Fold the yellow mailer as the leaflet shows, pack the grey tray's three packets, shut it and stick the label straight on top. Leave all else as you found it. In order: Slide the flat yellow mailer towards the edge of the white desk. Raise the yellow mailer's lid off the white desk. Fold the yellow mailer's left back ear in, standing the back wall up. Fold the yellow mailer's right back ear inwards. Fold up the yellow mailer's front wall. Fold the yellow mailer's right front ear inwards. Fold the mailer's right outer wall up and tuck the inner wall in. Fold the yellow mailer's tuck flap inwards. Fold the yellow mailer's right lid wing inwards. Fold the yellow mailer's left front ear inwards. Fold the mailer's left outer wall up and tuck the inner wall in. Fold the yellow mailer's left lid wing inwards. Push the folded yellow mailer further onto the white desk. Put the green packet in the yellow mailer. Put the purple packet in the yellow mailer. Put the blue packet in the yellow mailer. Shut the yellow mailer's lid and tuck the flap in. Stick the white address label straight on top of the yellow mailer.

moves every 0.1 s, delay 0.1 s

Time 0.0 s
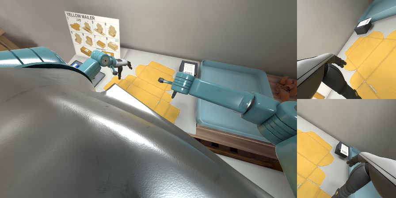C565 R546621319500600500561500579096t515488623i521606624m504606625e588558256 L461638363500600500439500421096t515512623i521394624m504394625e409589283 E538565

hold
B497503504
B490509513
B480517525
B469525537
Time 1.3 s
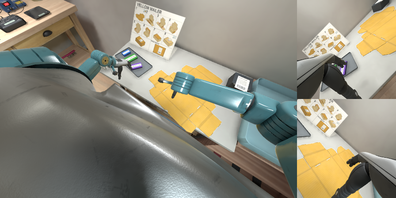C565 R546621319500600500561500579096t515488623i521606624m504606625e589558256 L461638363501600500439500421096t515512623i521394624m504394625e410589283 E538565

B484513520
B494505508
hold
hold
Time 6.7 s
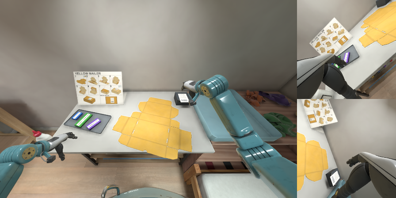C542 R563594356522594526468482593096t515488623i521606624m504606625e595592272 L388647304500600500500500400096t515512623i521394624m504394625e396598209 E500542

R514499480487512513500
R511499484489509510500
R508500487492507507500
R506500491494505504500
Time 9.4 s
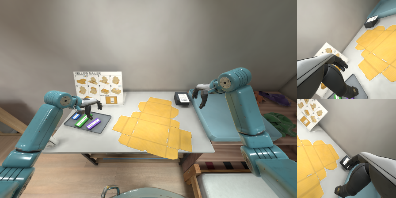C542 R570594344501600498493502600066t515507624i521588626m504588625e597591271 L423616345499600499471499404066t515493624i521412626m504413625e398595256 E500542

L529473535500507500500
L530474535500507499500
L530474535500507500500
L530473535501507500500
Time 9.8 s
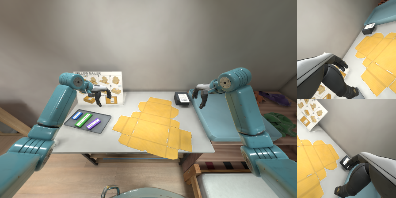C542 R570594344501600498493502600066t515507624i521588626m504588625e597591271 L435604360500600498461498408066t515494624i521412626m504413625e407587274 E500542

L528474532501507500500
L518484520
hold
hold
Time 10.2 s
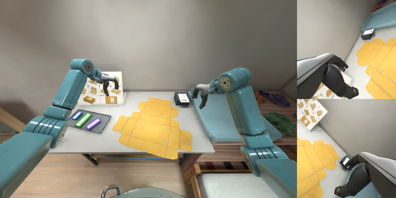C542 R570594344501600498493502600066t515507624i521588626m504588625e596591271 L445596370499600498454498411066t515494624i521412626m504413625e417576287 E500542

hold
hold
hold
hold
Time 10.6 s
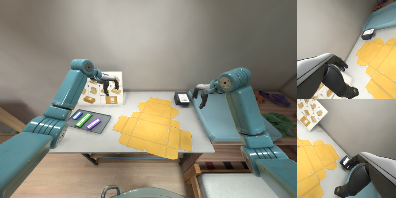C542 R570594344501600498493502600066t515507624i521588626m504588625e597591271 L445596370499600499455499411066t515494624i521412626m504413625e417577287 E500542

L501500501
hold
hold
hold
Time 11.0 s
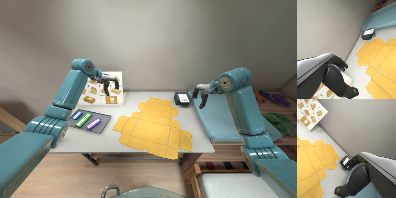C542 R570594344501600498493502600066t515507624i521588626m504588625e597591271 L445596371499600499455499411066t515494624i521412626m504413625e417576288 E500542

R500501500 L500501500
R500505500e503504499 L500505500e502506500
R500510500e503509499 L500511500e502512501
R500516500e502515500 L500516500e501517501
R500520500e502519500 L500520500e500520501
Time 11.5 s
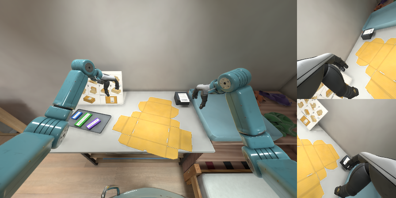C542 R570594344501600498493502600066t515507624i521588626m504588625e597592271 L445597371499600499455499411066t515494624i521412626m504413625e418578288 E500542

R500525500e502522498 L500525500e499523500
R500525500e502523498 L499526500e499523500
R500523500e501522499 L500523500e499522500
R500521500e501521500 L500520500e500521501
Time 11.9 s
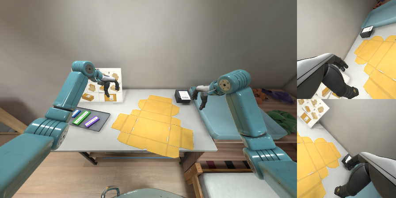C542 R570595343501600498493502600066t515507624i521588626m504588625e598591270 L445598370499600499455499411066t515494624i521412626m504413625e418578287 E500542

R500520500e501520500 L500520500e500521501
R500519500e501520501 L500520500e499520501
R500519500e501520502 L500519500e499520502
R500520501e502521501 L500520500e499521502
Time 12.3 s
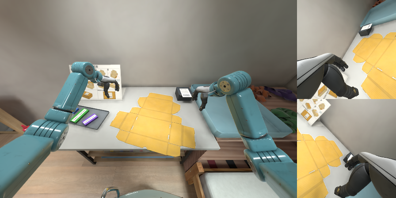C542 R570596342501600498493502600066t515507624i521588626m504588625e599593269 L445598369499600499455499411066t515494624i521412626m504413625e417580286 E500542

R500520501e502521502 L500520500e499522502
R500521500e501522501 L500521500e499522502
R500520500e501521501 L500520500e499522502
R500521500e502521501 L500521500e499522502
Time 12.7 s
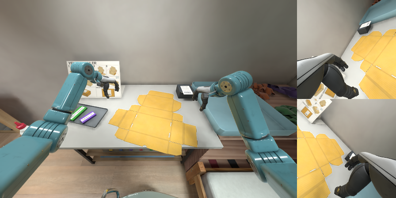C542 R570596341500600498493502600066t515507624i521588626m504588625e599591268 L445598368499600499455499411066t515494624i521412626m504413625e417579285 E500542

R500521500e502522501 L500522500e499522502
R500522500e501522501 L500522500e499522502
R500520500e501521501 L500520500e499522502
R500519500e502520502 L500519500e499521503
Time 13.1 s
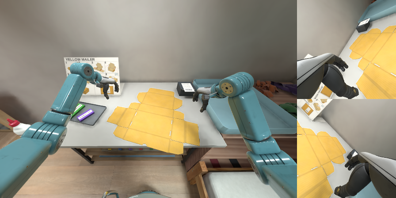C542 R570596339501600498493502600066t515507624i521588626m504588625e600593267 L445599366499600499455499411066t515494624i521412626m504413625e416581284 E500542

R500519500e502520502 L500519500e498521503
R500521500e502521502 L500520500e498522502
R500521500e502521502 L500520500e498522502
R500519500e502521502 L500519500e498522503
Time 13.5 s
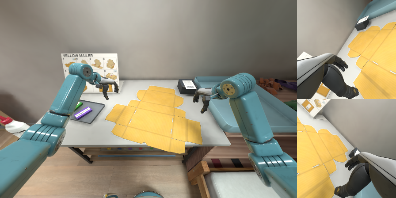C542 R570596338501600498493502600066t515507624i521588626m504588625e600592266 L445598364499600499455499411066t515494624i521412626m504413625e415581283 E500542

R500515500e503519505 L500515500e498520504
R500510500e503515505 L500510500e498516504
R500504500
L500501499
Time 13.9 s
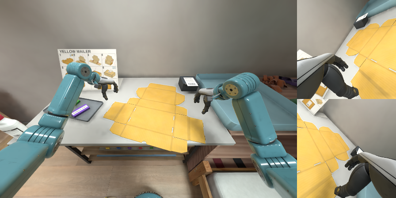C542 R570594335501600498493502600066t515507624i521588626m504588625e601591265 L445596362499600499455499411066t515494624i521412626m504413625e414581282 E500542

R500500499 L500500499
hold
hold
hold
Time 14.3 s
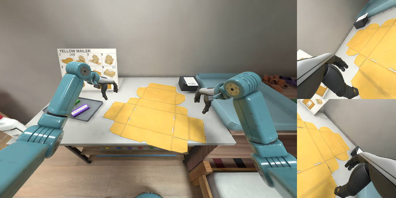C542 R570593335501600498493502600066t515507624i521588626m504588625e602591265 L445596362499600499455499411066t515494624i521412626m504413625e414581282 E500542

R504518505497504501500 L503515513497503502500
R507535509494507501500 L507529526494504503500
R508542510494507500500 L508535529494504503500
R507539508496505500500 L506534524496503502500
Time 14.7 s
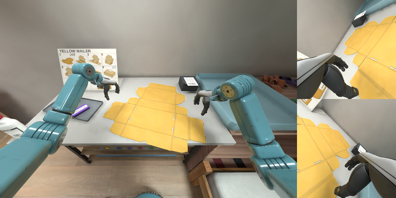C542 R572600337499600494498506600066t515507624i521588626m504587625e601593264 L446602367497600494452494413066t515494624i521412626m504413625e419578286 E500542

R505535505498503500500 L503533515
R504533503 L502531510500500501500
R503529502 L502529507
R502525501 L502525505
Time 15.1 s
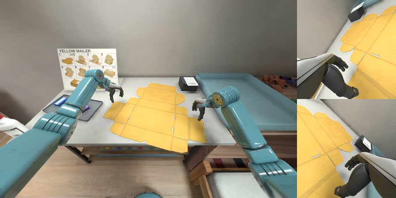C542 R574617339499599489503511599066t515507624i521588626m504587625e599597259 L448617374495599490450489414066t515494624i521412626m504413625e427574290 E500542

R500515500 L501516502
hold
hold
L500500500
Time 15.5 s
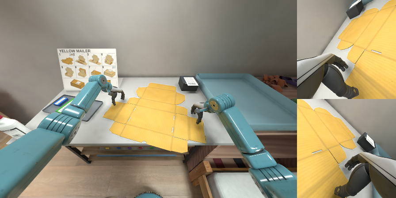C542 R574622339499599490503510599066t515507624i521588626m504587625e599598257 L448622375495599491450489414066t515494624i521412626m504413625e428575290 E500542

hold
R500501500 L500502500
R500504501 L500504500
R500506501 L500505499
R500506500 L501506500
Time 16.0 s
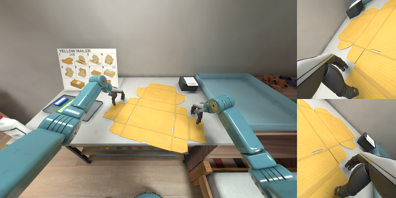C542 R574624340499599490503510599066t515507624i521588626m504587625e599598257 L448624375495599491450489414066t515494624i521412626m504413625e428575290 E500542

R500505499 L500506500
R499505500 L500506500
R499506500 L500506500
R500506500 L501505500
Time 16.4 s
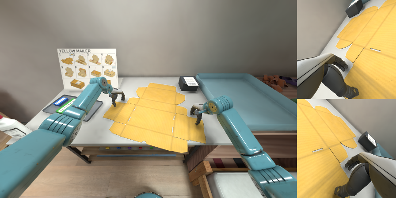C542 R574626339499599490503510599066t515507624i521588626m504587625e599599256 L448626375495599491450489414066t515494624i521412626m504413625e429576290 E500542

R500505500 L500505500
R500505500 L500506500
R500506500 L500506500
R500499500 L500500500
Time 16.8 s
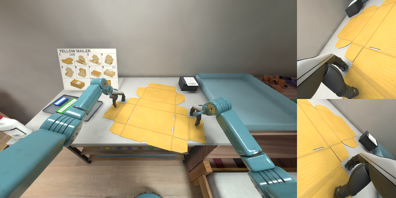C542 R574628340499600490503510599066t515507624i521588626m504587625e598600256 L449628376495599491450490414066t515494624i521413626m504413625e429576290 E500542

R501499500i500500499 Li500500499
Li500500499
hold
hold
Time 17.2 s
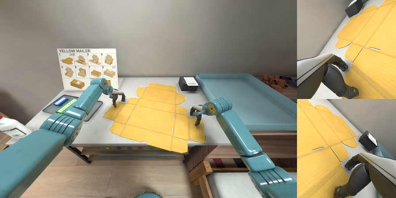C542 R574627340499599490503510599066t515507624i521587625m504587625e598599256 L449628375495599491450489414066t515494624i521413625m504413625e429576290 E500542

hold
R500502500 L501501500
R500504500500500499500 L501503500
hold
Lm500499500
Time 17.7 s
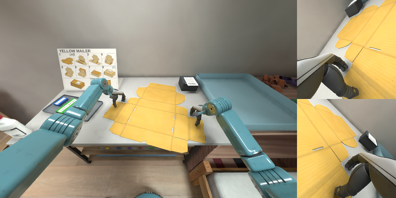C542 R574628340500600490503510599066t515507624i521587625m504587625e598600256 L449628376495599491450490414065t515494624i521413625m504413625e429576290 E500542

hold
Li500500501
Lm500498501
R500502498 L499501496
R500500496499499500500 L498500490499498500500
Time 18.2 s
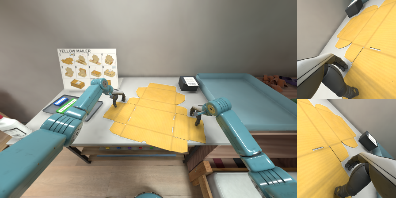C542 R574628340500600490504510599066t515507624i521587625m504587625e598600255 L449628375495599491450490414066t515494624i521413626m504412625e429577289 E500542

R500500494499497500500m500501500 L497500483499497500500
R499500492499496500500 L496500476500496500500m500501500
R498500491499496500500m500500501 L495500470500496500500
R498500490500495500500 L495500466499495500500
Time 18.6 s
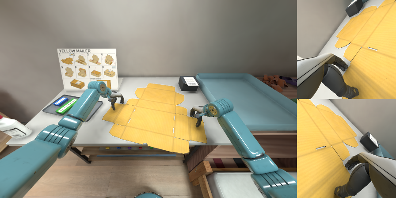C542 R574628336501599490499510599067t515507624i521587625m504588625e600600253 L447627366495600491455490411066t515494624i521413626m504412626e422586280 E500542

R499500488500494500500 L495500463499495500500
R499500487499494501500m500499500 L494500460499494500500
R498501487499494501500 L493500459500494500500
R498501487500493500500m500498499 L494500459500494500500
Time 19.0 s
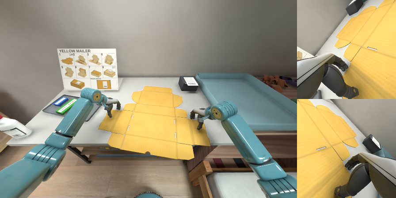C542 R574627332501599490491510599067t515507624i521588625m504588626e602600250 L445627351496599491462490408066t515494624i521413626m504412626e415594271 E500542

R498501488500494500500 L494500461499494500500
R498500489500494500500i500499501 L495500463499494500500
R499500490499495500500 L495500468499495500500
R499500491499496500500m500501500 L496500473499496500500
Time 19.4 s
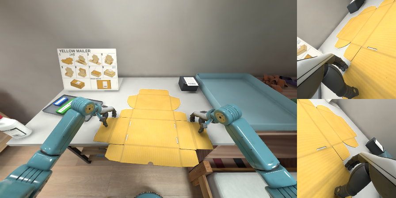C542 R573627327502599490481510598066t515506624i521588625m504587625e606599246 L443627334497599490471490405066t515494624i521413626m504412626e407600254 E500542

R499501494500497500500 L497500479499497500500
R500501496500498500500 L498501486500498500500i500500499
R500500498 L499500493
R500498500 L499498499
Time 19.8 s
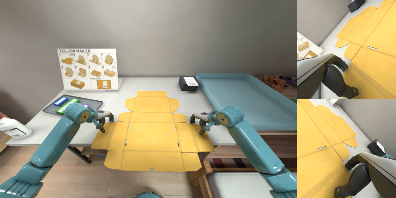C542 R573627325502599490478510597066t515506624i521588626m504587625e607599244 L442627327497599490474490404066t515494624i521412625m504412626e405601249 E500542

R502490505 L499489505
R504478511 L498478511
R504477511 L498477511
R501487506 L499487506
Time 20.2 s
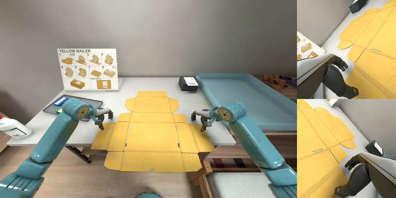C542 R574621328502599490478510597066t515506624i521587626m504587625e607597249 L441620330497599490474490404066t515494624i521413625m504412626e405599254 E500542

hold
L500500500
R500500500
hold
hold
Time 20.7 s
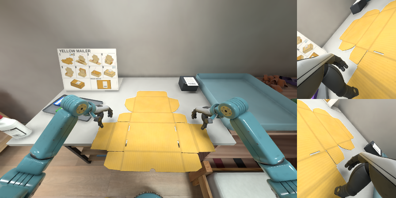C542 R574620328502599490478511597066t515506624i521587626m504587625e607596250 L441619331497599490474490404066t515494624i521413625m504412626e405599254 E500542

L499500500
hold
L499500499
hold
hold
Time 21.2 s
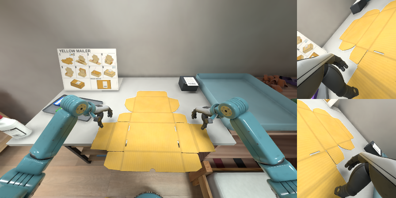C542 R574620328502599490478510597066t515506624i521587626m504587625e607596250 L440619330497599490474490404066t515494624i521413625m504412626e404599254 E500542

hold
B496500500
B483499501
L500499499 B467498502
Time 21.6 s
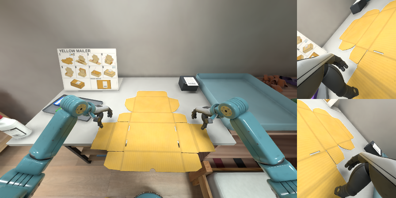C543 R574620328502599489478511597066t515506624i521587626m504587625e607596247 L440620330497599490474489404066t515494624i521413625m504412626e404599252 E500542

B457497502
B456497502
B464497502
B479498501
